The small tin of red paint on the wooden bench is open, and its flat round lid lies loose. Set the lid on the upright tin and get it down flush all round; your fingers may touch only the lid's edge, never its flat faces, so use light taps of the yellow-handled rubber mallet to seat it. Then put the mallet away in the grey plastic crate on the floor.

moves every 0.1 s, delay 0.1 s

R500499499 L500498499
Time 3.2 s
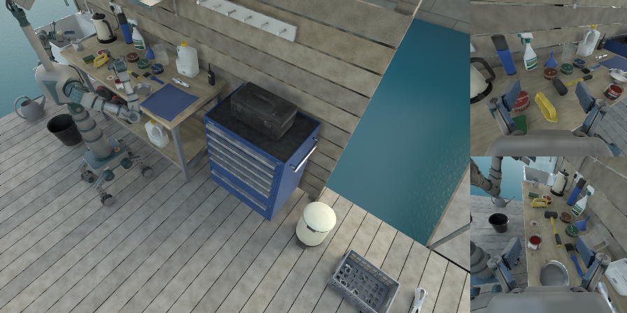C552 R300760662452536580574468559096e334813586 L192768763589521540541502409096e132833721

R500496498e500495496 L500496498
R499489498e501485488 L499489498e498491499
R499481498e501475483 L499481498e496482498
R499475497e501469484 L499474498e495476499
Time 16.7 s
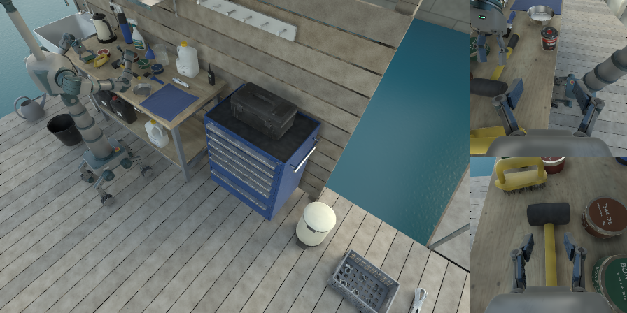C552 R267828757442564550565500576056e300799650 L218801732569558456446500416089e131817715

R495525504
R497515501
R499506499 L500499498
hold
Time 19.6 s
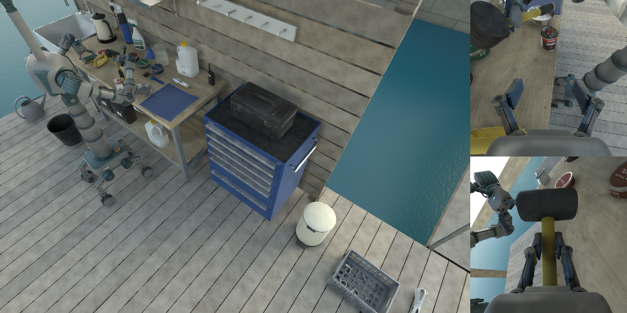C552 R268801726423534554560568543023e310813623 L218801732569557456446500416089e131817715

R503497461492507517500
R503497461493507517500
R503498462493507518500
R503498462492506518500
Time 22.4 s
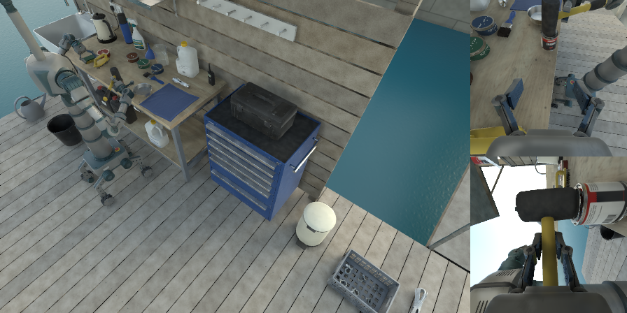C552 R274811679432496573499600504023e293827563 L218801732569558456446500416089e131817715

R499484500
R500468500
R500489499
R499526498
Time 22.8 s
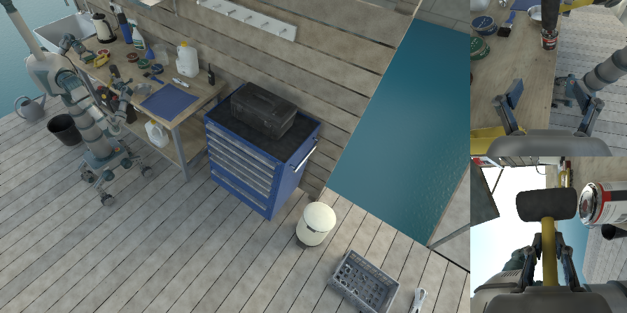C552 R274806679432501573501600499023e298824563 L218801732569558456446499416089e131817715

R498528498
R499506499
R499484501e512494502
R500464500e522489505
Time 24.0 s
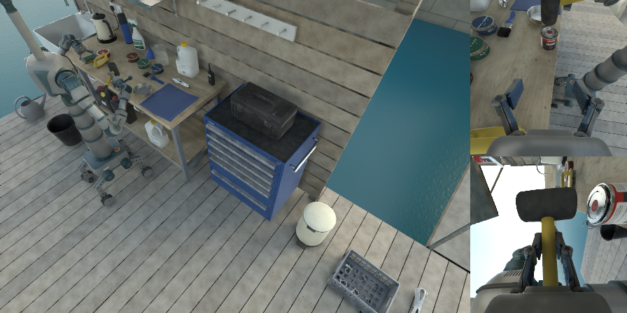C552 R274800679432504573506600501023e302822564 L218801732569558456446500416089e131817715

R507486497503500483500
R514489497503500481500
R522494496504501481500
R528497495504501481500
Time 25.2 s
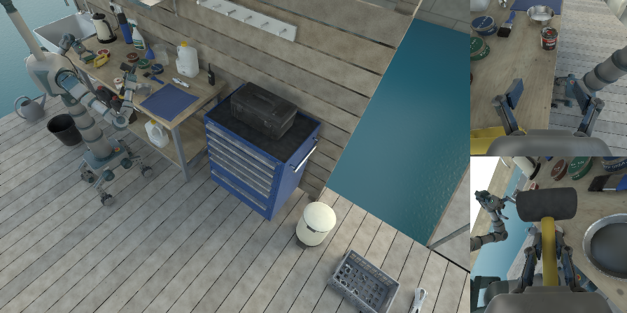C552 R307797675455546577579561510023e320802560 L218801732569558456446500416089e131817715

R532499495503501481500
R532499495503501480500
R531499495503501481500
R531498495503501481500
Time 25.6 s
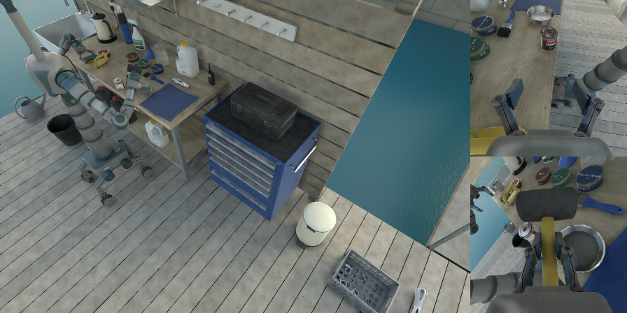C552 R321798673470554579593536511023e322797557 L218801732569558456446500416089e131817715

R531498495503501481500
R531498495503500481500e500497496
R528499495503500483500
R521499496502501487500
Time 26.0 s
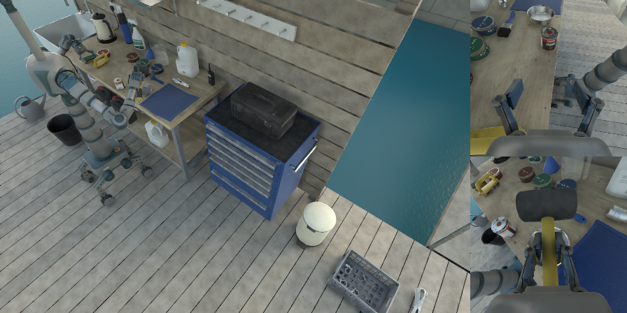C552 R335798671486557581599509511023e323795555 L218801732569558456446500416089e131817715

R514498497502501491500
R506497498
R501497499501500498500
hold
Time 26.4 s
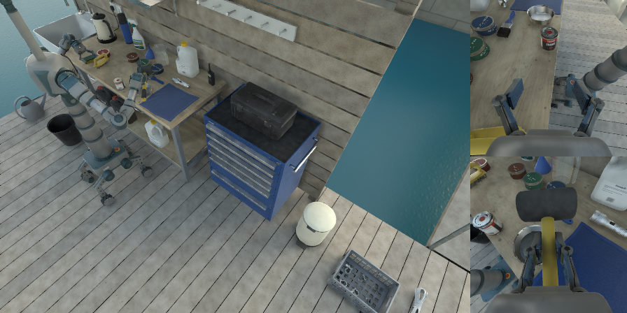C552 R339798671491557581599500511023e323794554 L218801732569558456446500416089e131817715

hold
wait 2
R497497499
R497497500
hold
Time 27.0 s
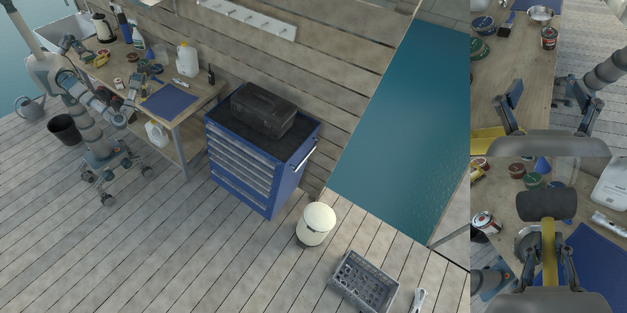C552 R338798671491557581599500511023e323794554 L218801732569558456446500416089e131817715

hold
hold
B500499500
B498497501
B496493503
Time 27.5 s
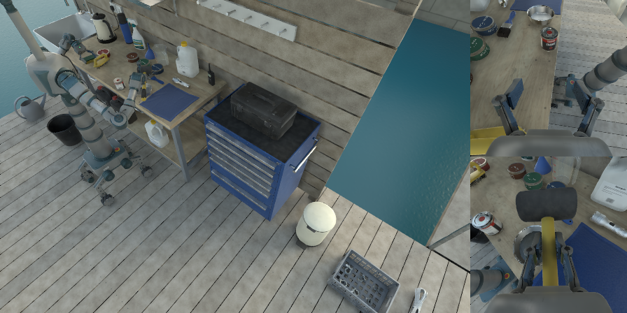C552 R338798671491557581599500511023e323794554 L218801732569558456446499416089e131817714

B495489504
B493485505
B491482507
B489478508
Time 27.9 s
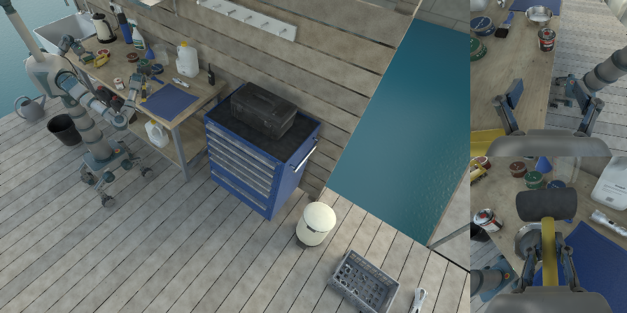C552 R340798666490558581599500513023e326794549 L219801724570557457448499415089e132817707

B488475510
B486471511
B484468512
B482465513
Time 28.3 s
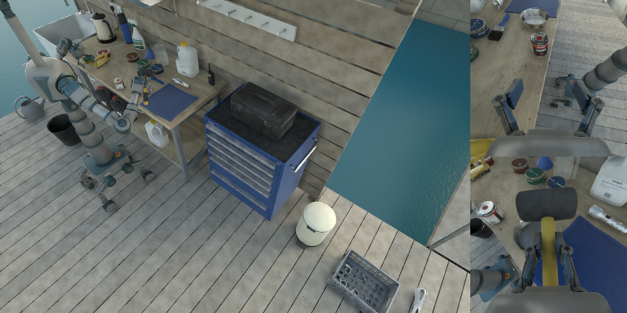C552 R343798658487558581599500516023e333794540 L220801713571557459450499413089e134817692

B481462514
B480458516
B478455517
B477453518
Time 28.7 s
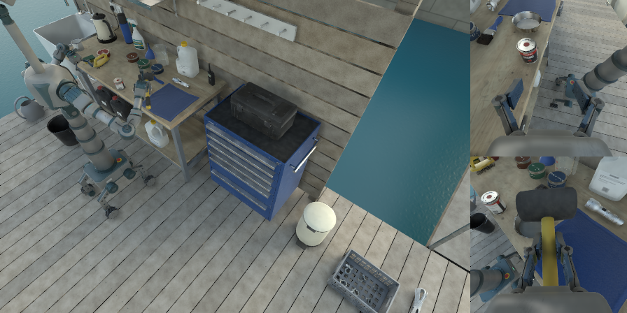C552 R348798646484558580598500520023e344794528 L223801695573557462454499411089e138817670

B476450518
B475447519
B473445521
B472443522
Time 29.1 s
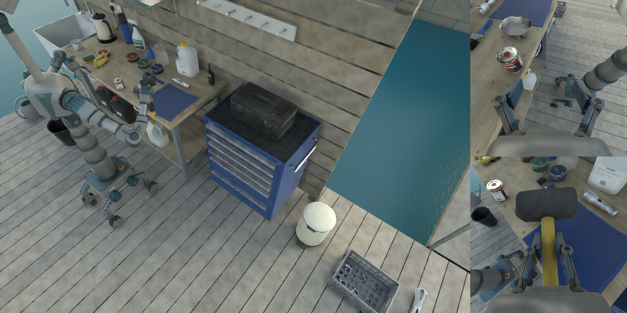C552 R356798631479558579597500526023e359794513 L228801673575557467460500409089e145817642

B471441522
B471439522
B470437523
B469435524
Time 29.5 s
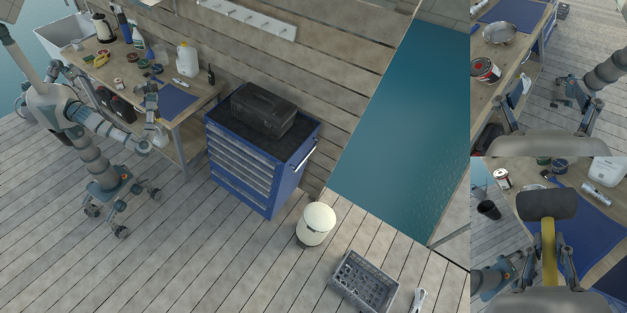C552 R366798614474557577595500532023e377794496 L235801647577557472466500406089e155817611

B469434525
B469433525
B468432525
B467431525
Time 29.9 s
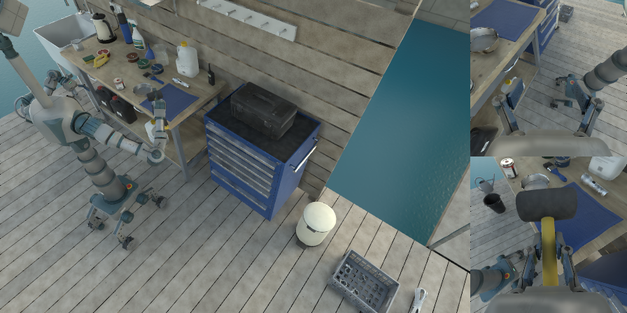C552 R378798596468558575592500539023e398794479 L246801619579557478473500404089e168817577

B467431526
B467431526
B467431526
B467431526
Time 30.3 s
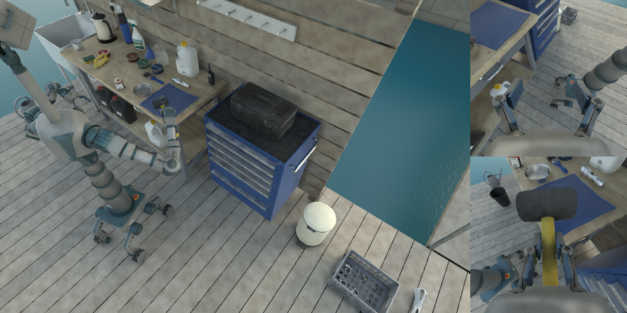C552 R393798578462557573589500546023e421794464 L258801591580557484481500402089e184817543

B467431526
B467431525
B468432525
B468433525
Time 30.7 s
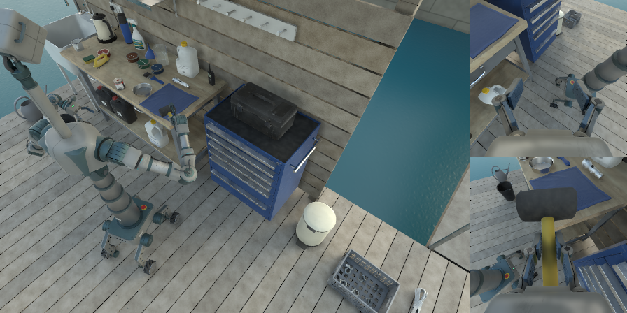C552 R408798562457557570585500553023e445794450 L273801564581557490488500401089e202817511

B469434525
B469436524
B470438523
B470439522
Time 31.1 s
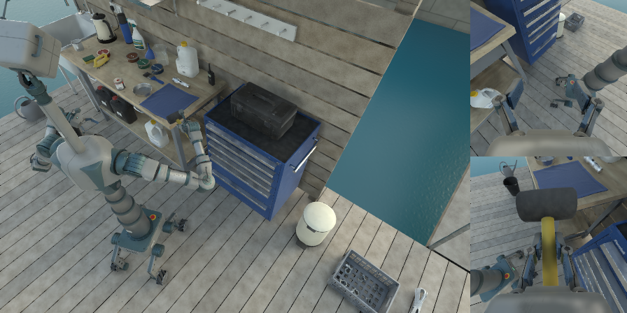C552 R424798547452557566581500559023e468794439 L289801540582558496495500400089e222817482

B472440523
B473442522
B474445520
R500498499 B474448519
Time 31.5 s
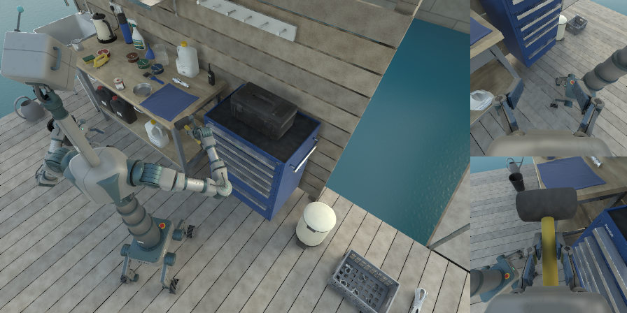C552 R439798536448557563577500564023e490794430 L305801520582558501502500400089e242817457

B476450519
B477453518
B478455517
B479458516
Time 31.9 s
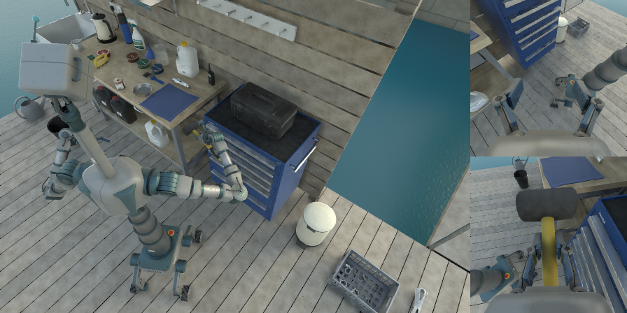C552 R453798526444557560573500569023e508794424 L320801502581558506508500400089e259817438

B481461514
B483465513
B485468512
B486471511
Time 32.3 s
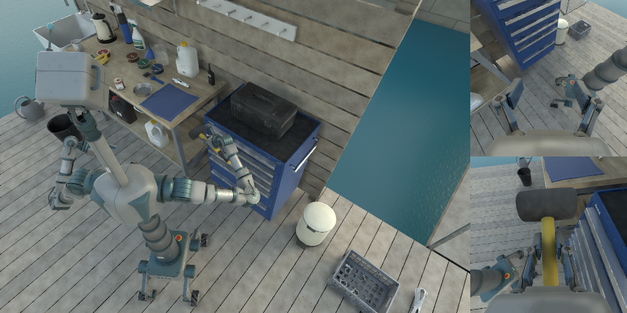C552 R462798520442557558570500571023e523794420 L330801492581558509511500401089e273817424

B487475509
B489479508
B491482507
B493485506
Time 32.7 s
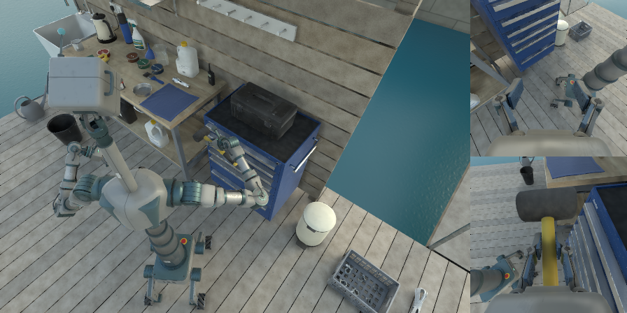C552 R468798516440557556569500573023e531794418 L337801484581558511514500401089e281817415

B495489504
B497493502
B498497501
B498498501
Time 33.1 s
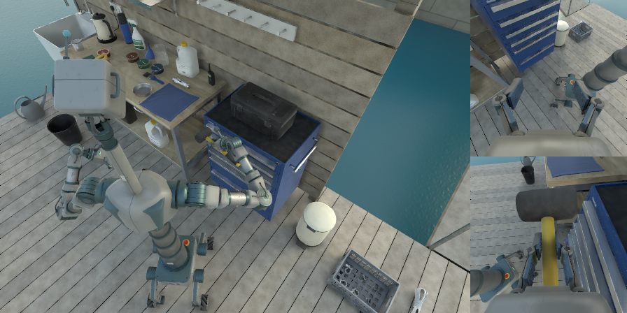C552 R470798515440557556568500573023e535794417 L340801482581558512515500401089e285817412

B496495503
B492490505
B488484507
B484479509
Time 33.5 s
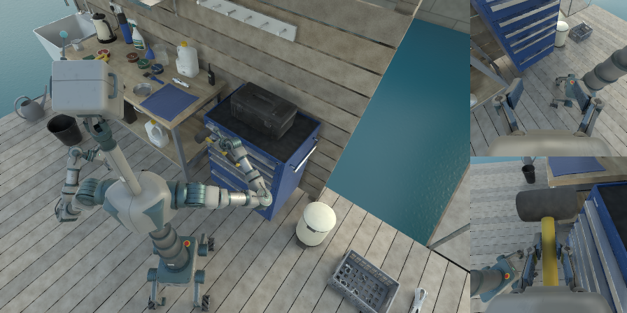C552 R470798513440558555567500574023e538794415 L340801479581557513516499401089e288817408

B480475511
B476471513
B473467515
B471463517
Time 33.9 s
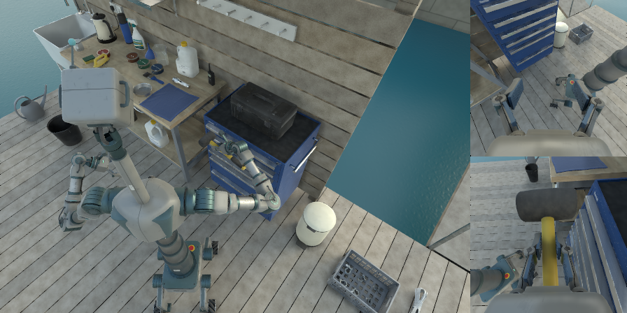C552 R479798505437558552564500577023e549794410 L350801466580558516520500402089e300817393

B468459518
B465456520
B462453521
B460449523
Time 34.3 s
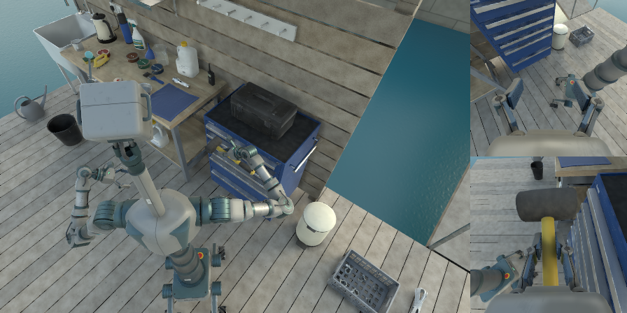C552 R490798494434558549559500580023e566794403 L364801447579557520525499403089e318817372

B459447524
B458445525
B456443525
B455442526
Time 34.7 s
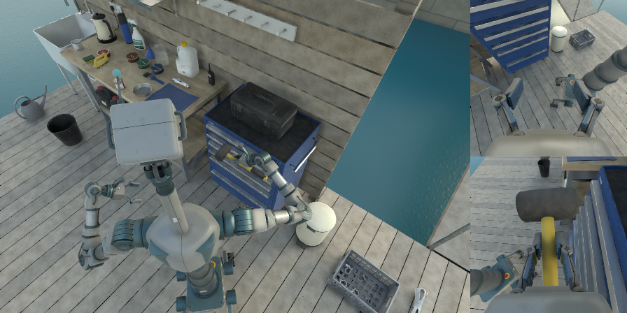C552 R506798482431558544553500585023e588794396 L384801425578557526533499405089e343817347

B455442526
B454442526
B454442526
B455442526
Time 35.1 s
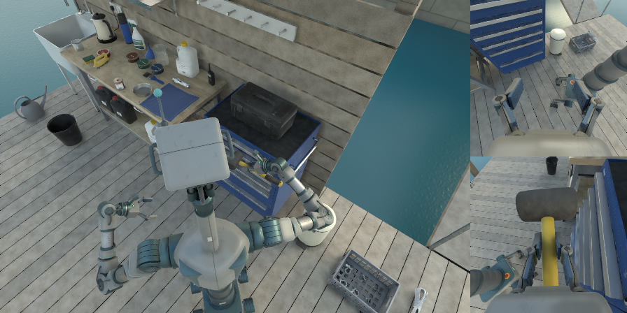C552 R524798469428557538547500589023e612794391 L406801403575558532540500408089e372817322

B456443526
B457444525
B458446524
B460448523
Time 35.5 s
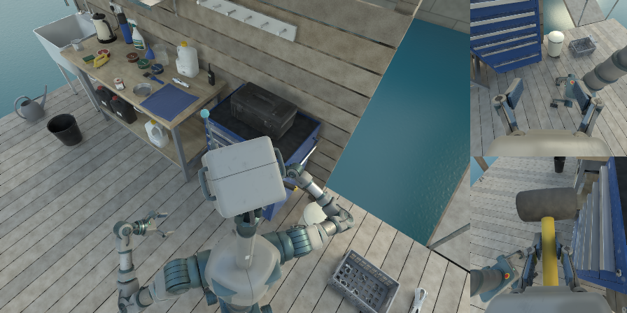C552 R542798458425557533540500592023e636794387 L429801384572557538547500412089e401817300

B462451522
B464454521
B466458519
B469462517
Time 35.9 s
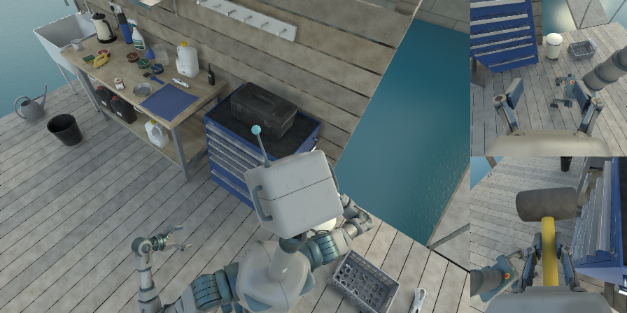C552 R560798450423557527533500594023e655794386 L453801368569558543553500415089e427817284

B472465516
B476469514
B479474512
B483478510
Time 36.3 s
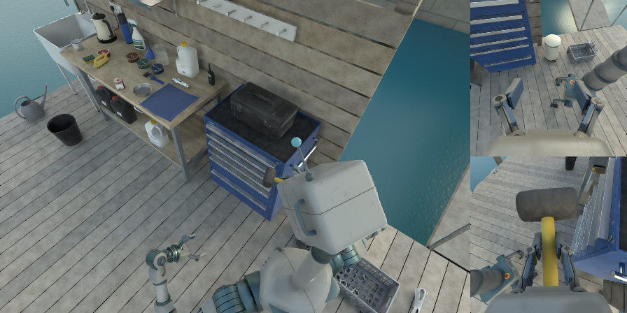C552 R569798446422557525530500595023e668794385 L465801360568558545556500417089e445817274

B486482508
B490487506
B494493503
hold
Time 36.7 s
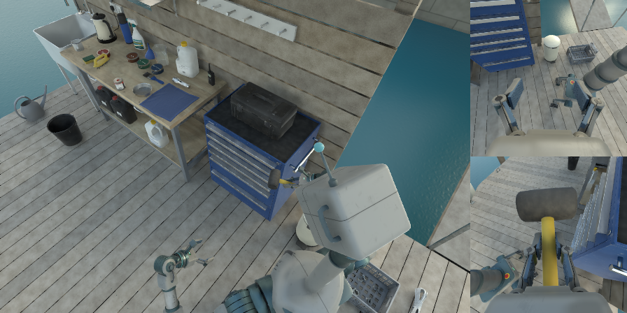C552 R573798444421557523528500596023e674794386 L471801357567558547557500418089e453817270

hold
hold
B498497501
B492491504
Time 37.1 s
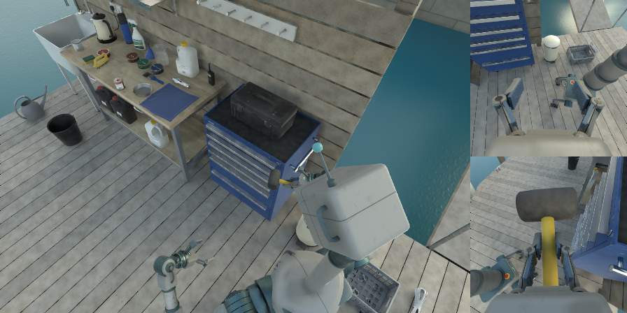C552 R572798444422558523528500596023e675794385 L470801356567557547557499418089e453817269

B485482507
B478474511
B471466514
B466460517
